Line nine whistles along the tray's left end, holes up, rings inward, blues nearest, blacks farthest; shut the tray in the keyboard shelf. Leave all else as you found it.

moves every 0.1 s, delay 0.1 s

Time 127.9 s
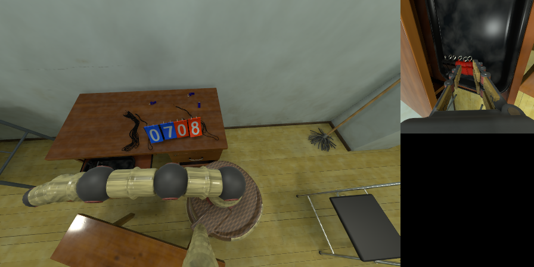C559 R325719297496589545507546411032e423613272

R529451525496509504500
R536451539495512505500
R538455542494512504500
R539464545494513504500
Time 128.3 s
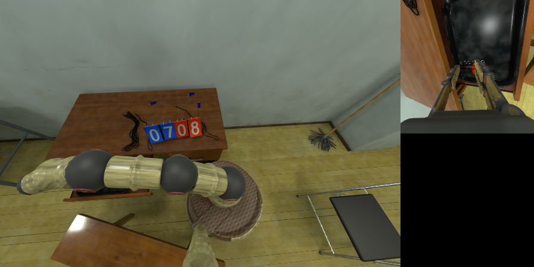C559 R337698309496592540492540409042e434585279

R542473547495513504500
R545483550495513503500
R547489552495512503500
R548494553495512503500
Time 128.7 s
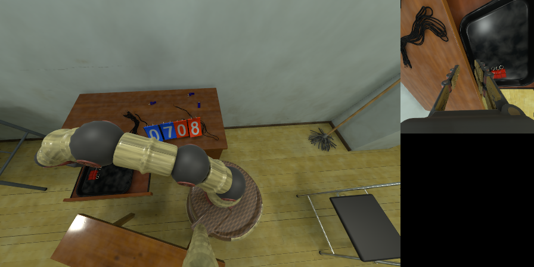C559 R354691329497594534474532409042e445570291

R548494553495513503500
R549494553495513503500
R548494553495513503500
R548495553495512503500
